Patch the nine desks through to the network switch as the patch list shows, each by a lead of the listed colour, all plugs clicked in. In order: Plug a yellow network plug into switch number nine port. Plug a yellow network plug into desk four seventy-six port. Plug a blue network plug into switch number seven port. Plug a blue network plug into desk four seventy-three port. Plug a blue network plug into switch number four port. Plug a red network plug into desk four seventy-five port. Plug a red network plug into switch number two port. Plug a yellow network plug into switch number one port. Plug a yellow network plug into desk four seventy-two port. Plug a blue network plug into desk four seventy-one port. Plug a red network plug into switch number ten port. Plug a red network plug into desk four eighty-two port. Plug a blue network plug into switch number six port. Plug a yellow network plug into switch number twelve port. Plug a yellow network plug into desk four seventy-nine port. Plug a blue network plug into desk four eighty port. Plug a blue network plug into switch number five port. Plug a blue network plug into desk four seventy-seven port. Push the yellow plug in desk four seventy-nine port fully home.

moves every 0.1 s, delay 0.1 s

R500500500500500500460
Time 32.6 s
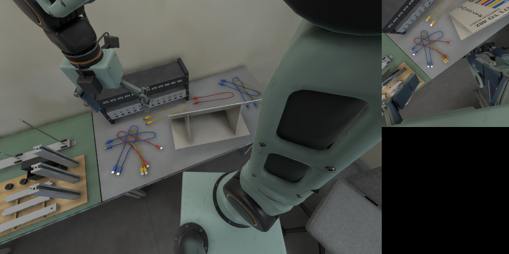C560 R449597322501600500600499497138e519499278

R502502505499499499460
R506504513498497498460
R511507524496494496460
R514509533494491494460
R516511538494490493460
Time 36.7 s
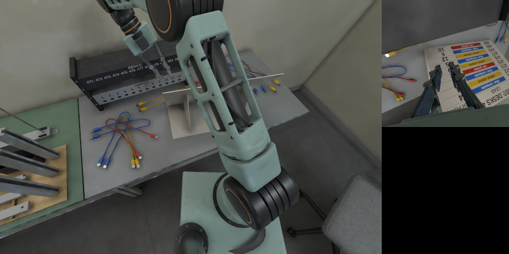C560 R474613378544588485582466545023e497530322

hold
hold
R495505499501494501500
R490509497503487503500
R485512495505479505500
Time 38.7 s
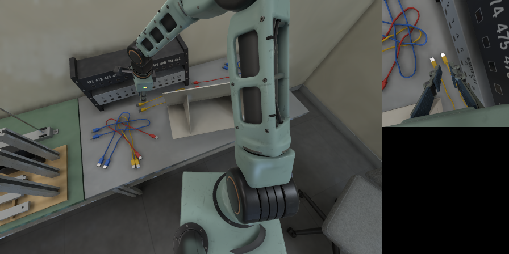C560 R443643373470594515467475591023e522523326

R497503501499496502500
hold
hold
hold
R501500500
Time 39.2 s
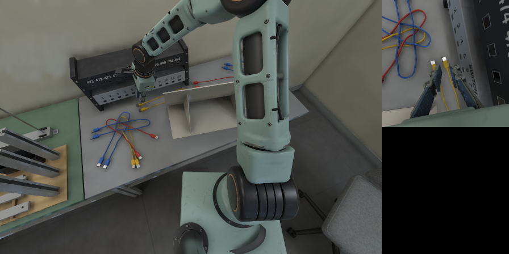C560 R441645373466593510460476588023e525527330

hold
R499503500499501499500
R498509501498501497500
R497515503497502495500
R496518503497503493500
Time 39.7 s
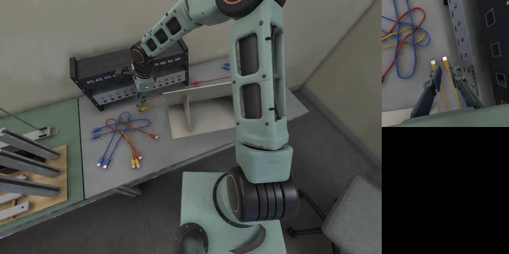C560 R441647374469595509460479589023e524528331

R496518503497503494500
R497514502499502496500
R499512502500501498500
R499509501500500499500
R500506502
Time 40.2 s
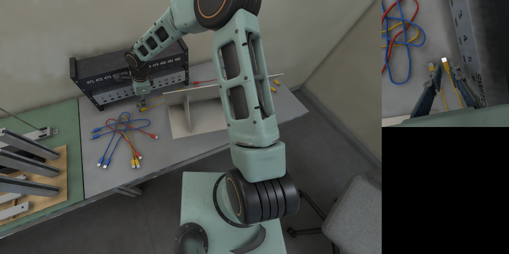C560 R439655375477597506462485591023e516535335

hold
R499502500
R499502500500500500477
hold
hold
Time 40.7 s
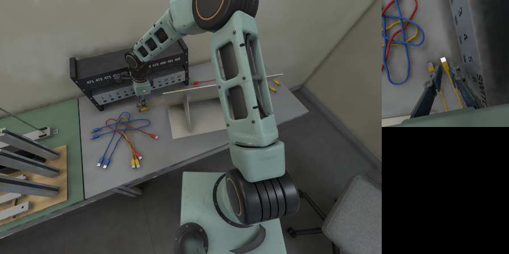C560 R439656375477597506462486592017e515536335

hold
hold
hold
R501490498
R503481497500503500500
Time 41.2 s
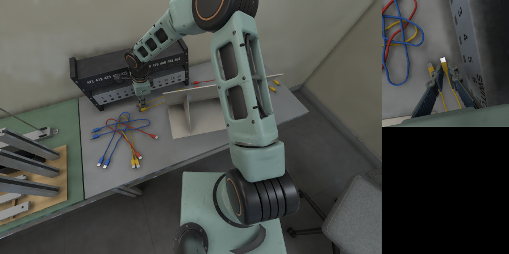C560 R439656375477597506462486592013e515536335

R506478496499511499500
R510484496498520498500
R513490497497527497500
R516495499496532497500
R518496501495533498500
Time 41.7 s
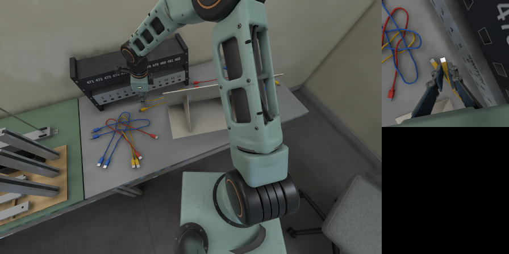C560 R444648373483598510495489599013e514527328

R519495504496533499500
R520494506497532500500
R521494507497532501500
R522493509498532501500
R522493509499531501500
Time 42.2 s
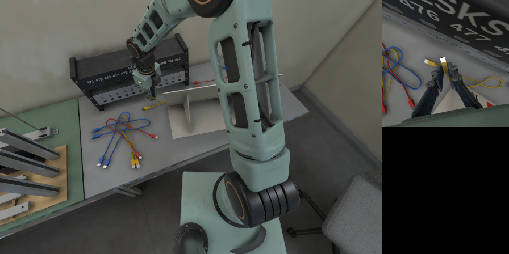C560 R455645376489599512554496584013e512521321

R521493509499531502500
R521493510499529502500
R517496509499525501500
R512499509500519501500
R506502510500511501500
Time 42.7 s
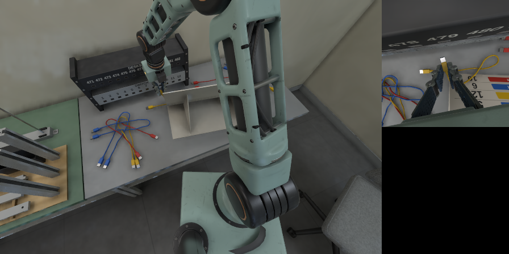C560 R466642381493599515589499545013e512518316

R501504509500505500500
R499503506500502500500
R499501502
hold
hold
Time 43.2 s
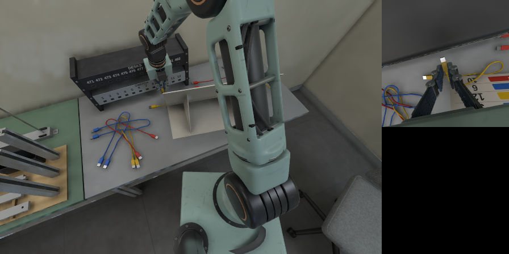C560 R466643384494599515593500538013e511519318

hold
R499499501501501499500
R497499503501501497500
R497498505501501497500
R497499505501501498500
R498499505
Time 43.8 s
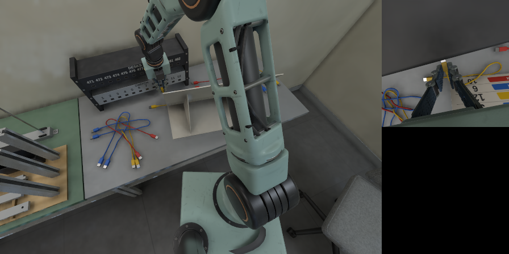C560 R466642386497599517593496536013e508520317

R498500505e501503504
R498500505e502503505
R498500505
R497500506501500500500
R497500507
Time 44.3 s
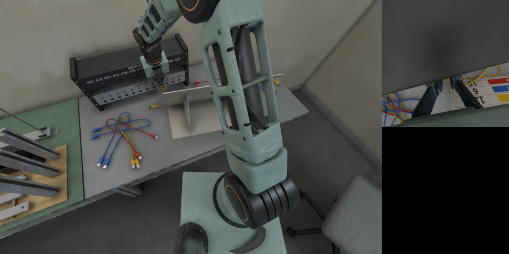C560 R465642388499599517593495536013e508521319

R496499509502500502500
R495499511503500502500
R494499512
R495499511503500501500
R495499513
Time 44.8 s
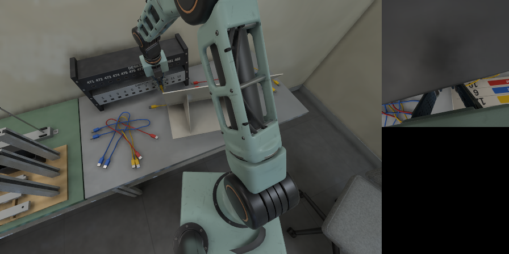C560 R464642390499599517593495535013e507522320

R494499514504499502500
R494498515
R494498513504500502500
R494498515
R500501501500500500500
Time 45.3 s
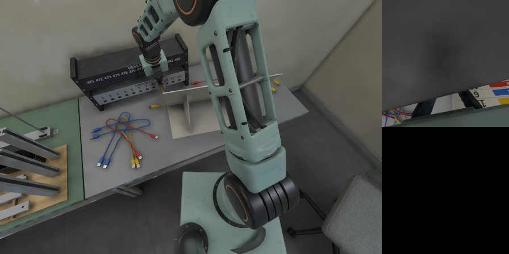C560 R463642391498598518593495536013e506523321

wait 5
R500500500
hold
hold
hold
R500500500500500500510
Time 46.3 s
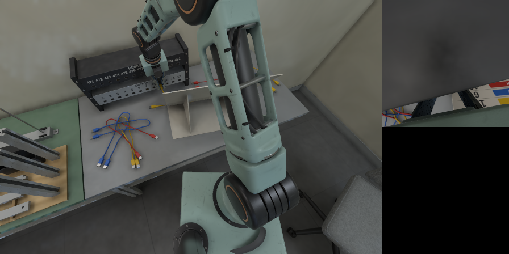C560 R464642390498598518593495536013e507522320

R500500500500500500509
hold
hold
hold
R501493498
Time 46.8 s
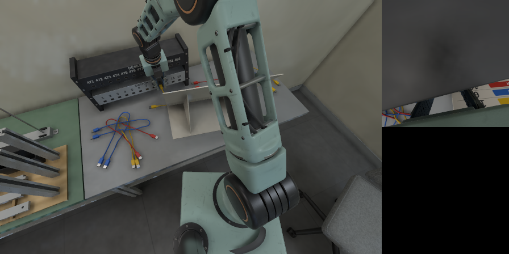C560 R464642390498598518593495536022e507522320

R502484495
R502476491500498500500
R502475488500494500500
R500485488501486501500
R497499489501478502500
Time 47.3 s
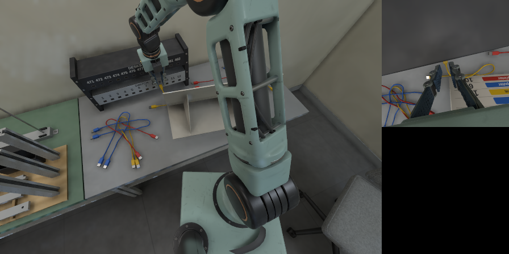C560 R464632386496598519590495542022e510517315

R495508490501473502500
R493510489502470503500
R493511488502469503500
R494512489501469503500
R493512489500469504500
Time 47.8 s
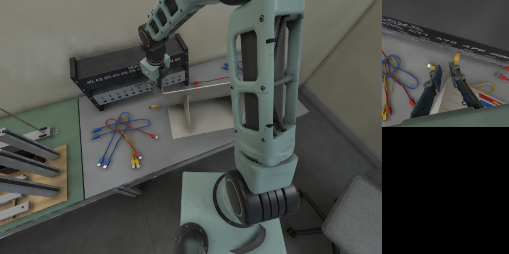C560 R461637380483597516556497583022e519515316

R493512490500469504500
R493512490500469504500
R493512490499469504500
R494510492499473503500
R494508493499477503500
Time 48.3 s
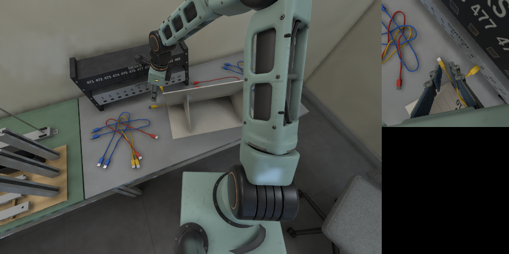C560 R457643374470596501501499600022e531523327

R496506495499484502500
R498504497499490501500
R498502498500495501500
hold
hold
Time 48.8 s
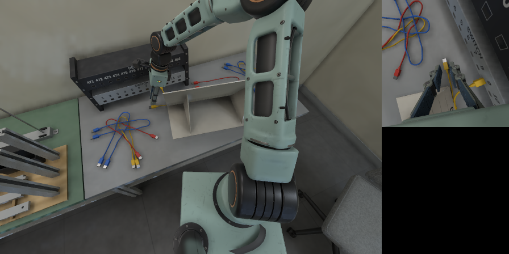C560 R456646372468595493479500598022e535530333

hold
R501510500
R502519500
R501521500
R500518499
R500514499
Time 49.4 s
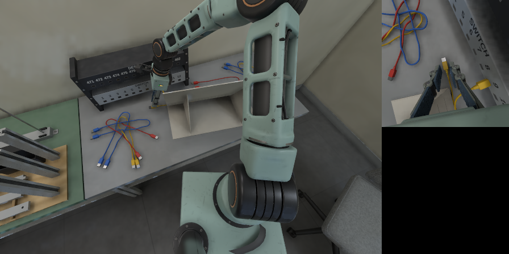C560 R456652372468595493479500598022e534533336

R501510500
R501505500
R500502500
hold
hold
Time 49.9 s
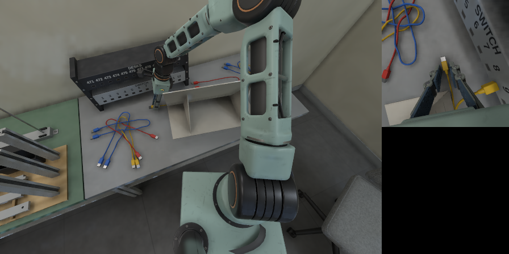C560 R456657372468595493479500598022e533535337

R500500500500500499478
hold
hold
hold
hold
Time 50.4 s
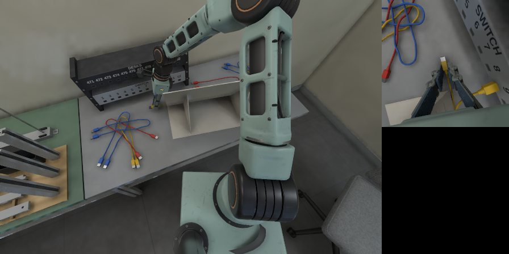C560 R456657372469595493479500598013e533535337

hold
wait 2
R500490500
R499480500500502501500
R498473500500508500500
R496472499499514500500
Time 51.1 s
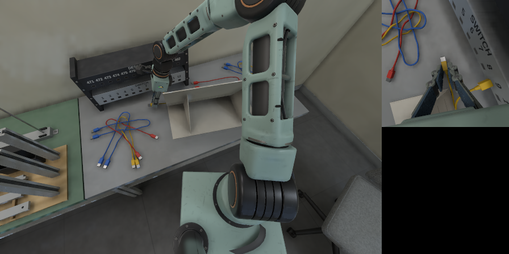C560 R456651372468595494482500598013e534532335

R493474499499521500500
R492476500500527500500
R491476499500529500500
R491476499500530500500
R490476500500530499500
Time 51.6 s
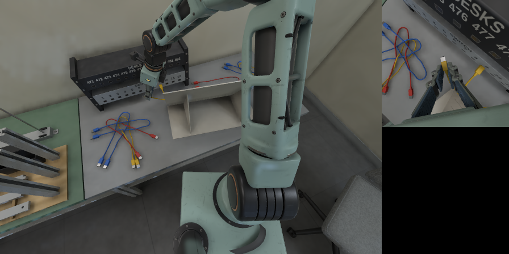C560 R452637372469595509528500596013e528519322

R490477500500529499500
R490476500500529500500
R491476500500530500500
R490477500500529500500
R490479500500528500500
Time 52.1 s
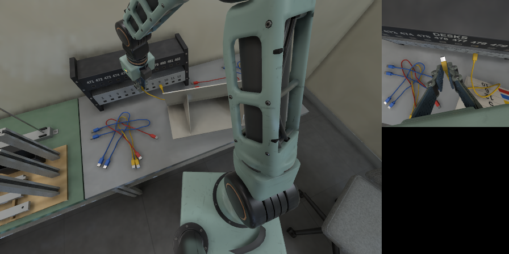C560 R447624372479595524575500566013e515510305

R492483502500524500500
R493489504500518500500
R494497507500510500500
R495502508500504500500
R498503505
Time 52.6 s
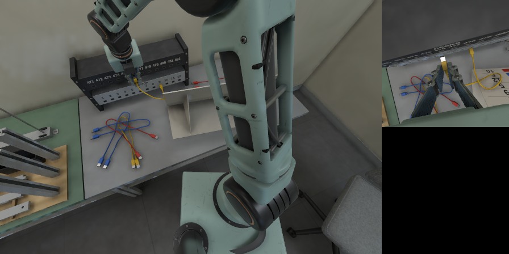C560 R443618374488595529592500538013e507509300

hold
R500500500500500500500
hold
hold
hold
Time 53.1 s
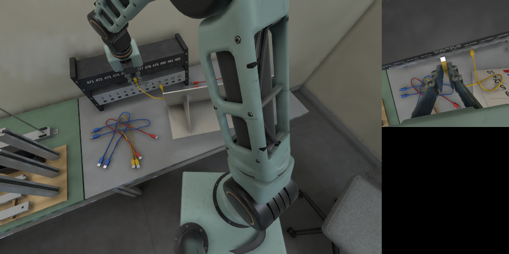C560 R443618375488595529593500538013e506510301

R499499501500501500500
R499498503501501500500
R498498504
R498499505
R498500505
R498501505
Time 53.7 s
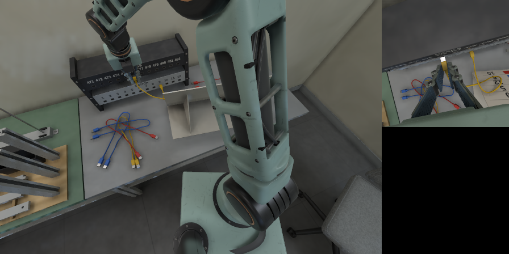C560 R442618377488595530593500537013e505510301

R498500505
R497500506
R497500507501500501500
R496500508
R496499508502500501500
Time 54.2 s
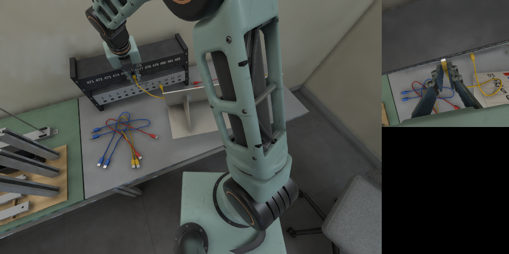C560 R441618379489595530593499537013e505512303

R496499510503500501500
R495499511
R495499511503500502500
R495499511
R494498513
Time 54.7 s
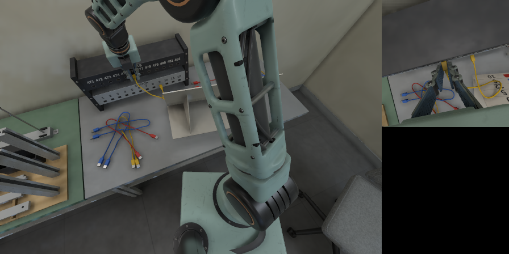C560 R440618381489594531593499537013e503512304

R494498515504500502500
R499502502500500500500
hold
hold
R499502502
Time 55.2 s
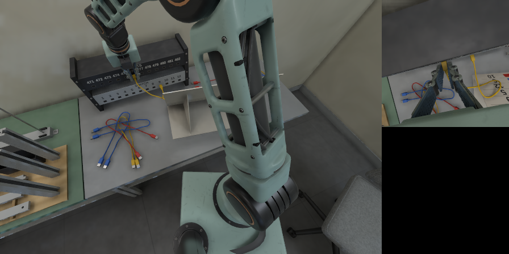C560 R440618380489595530593499537013e504512304

hold
hold
R500501500
hold
hold
hold
R500500500
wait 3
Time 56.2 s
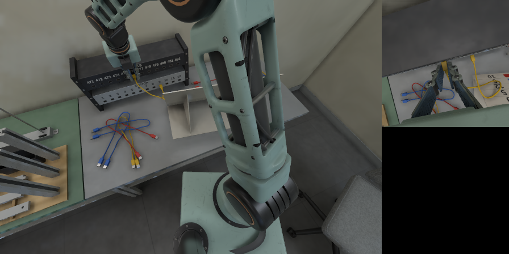C560 R441618380489595530593499537013e504512303

hold
R500500500500500500510
R500500500500500500509
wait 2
R501495498
R502487495
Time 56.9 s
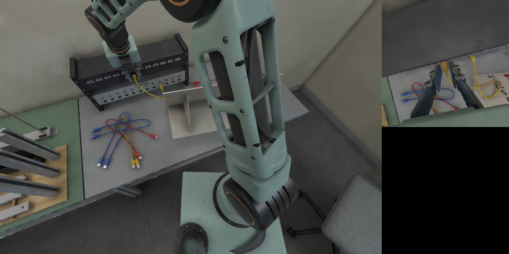C560 R441618380489595530593499537022e504512303

R503478491
R504471487500499500500
R500476484500495500500
R492490483501490500500
R485506483501485500500
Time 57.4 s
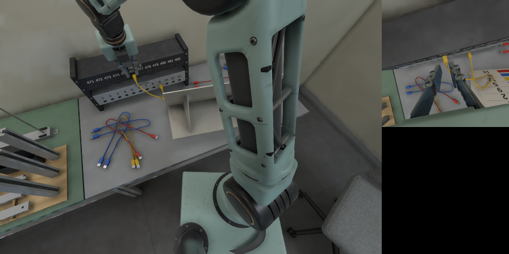C560 R441606374488594531592499540022e509507297

R478515482501480501500
R476520482502477502500
R475522482502476502500
R475522481501476502500
R475522481501476502500
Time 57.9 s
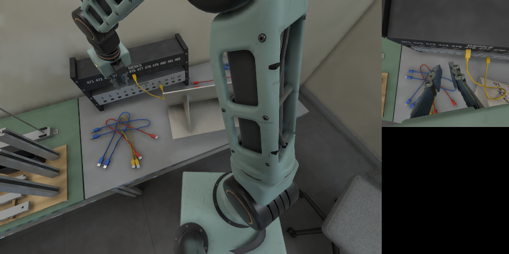C560 R430614365475593527571499571022e509508299

R475522482501476503500
R475522482501476503500
R475522482501477503500
R474521482500477503500
R474521483500476503500
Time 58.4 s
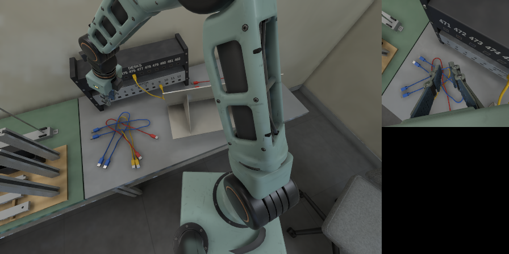C560 R416627354462591514532499595022e507514309

R474522483500476503500
R474522483500477503500
R474522482500476503500
R476521483499477502500
R479518486499481502500
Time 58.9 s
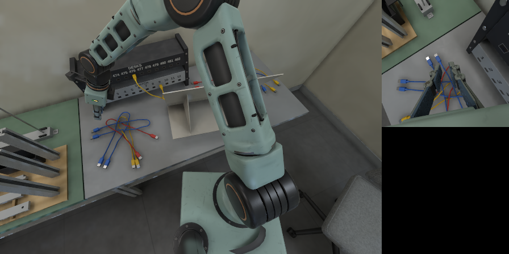C560 R402638345456590494487500599022e503529326

R483514489500485502500
R488509492500490502500
R494505495499495501500
hold
hold
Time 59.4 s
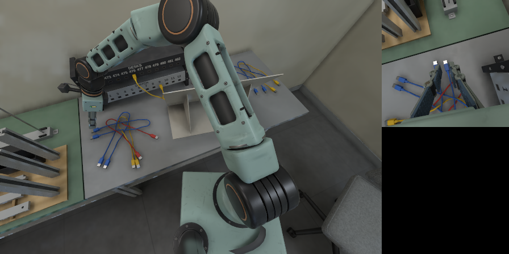C560 R394645339457588482463500593022e499542333

hold
R499505500502500498500
R499511500503499495500
R498515500503498493500
R499516501503499492500
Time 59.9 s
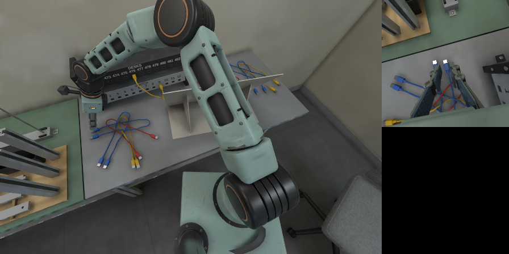C560 R394647339460590484462500593022e496542332

R499515499502500494500
R500512499502500497500
R500510500
R500507500
R500505500
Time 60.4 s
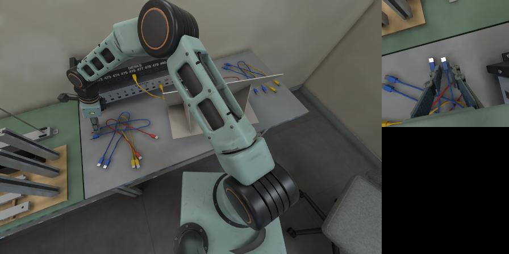C560 R393655339468594487461500592022e489545330

hold
hold
R500500500500500499478
hold
R500500500
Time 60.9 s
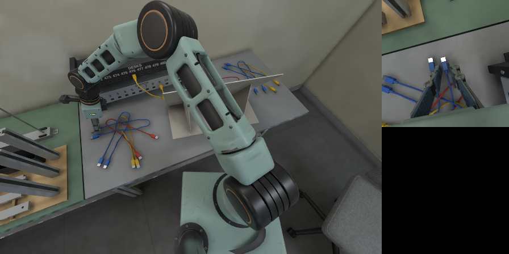C560 R393656339468594487461500592022e489546330

hold
hold
hold
hold
hold
R500489501
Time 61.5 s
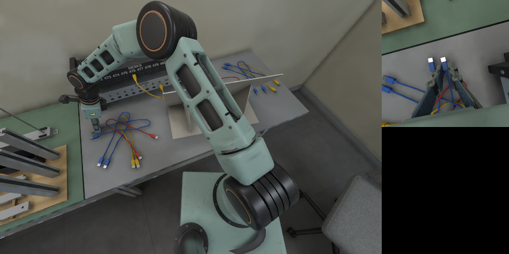C560 R393656339469594487461500592013e488546330

R499479503
R497477509
R494483515500501500500
R495488516499502500500
R498489515500503500500
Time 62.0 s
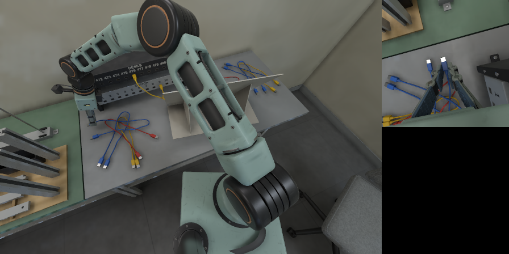C560 R392647344469594487462500593013e490544329

R505481515500507501500
R511472514500510501500
R513470510500510500500
R512475505500509499500
R510482503500507499500
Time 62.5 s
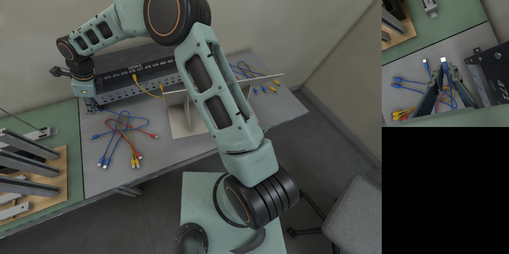C560 R396635351466594492476500597013e494537327

R509484503500506500500
R514480504500509500500
R520475505500513500500
R526475506499516501500
R530479507499518501500
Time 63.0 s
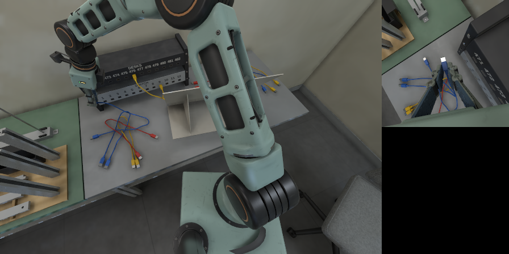C560 R404623353465594499495500600013e501526321

R534483508500521501500
R536487508500523501500
R538491509500524502500
R538494509500524502500
R538496508501524501500
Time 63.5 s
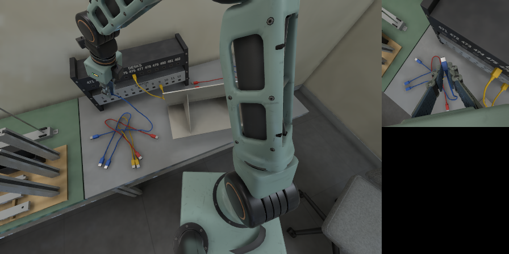C560 R423616357463592514537500593013e513511308

R538497508501524501500
R538496509502524501500
R538496509502524501500
R537496509502524501500
R537498509502523501500
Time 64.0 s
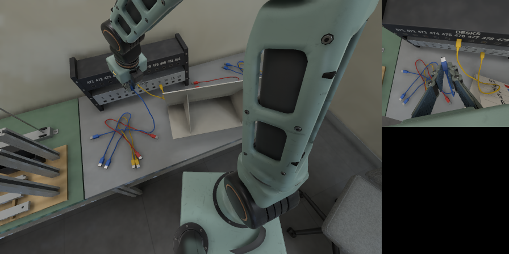C560 R444614362471590532574500567013e519503292

R534504510502522501500
R528512511501520501500
R516524513501514500500
R504535513501507499500
R497540513500503499500
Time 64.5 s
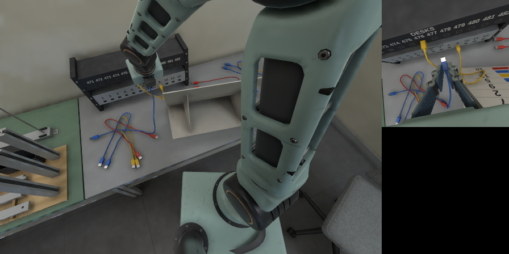C560 R458621368482589543592500538013e517502287

R494539512
R492533510
R491526509
R490520509
R490515510
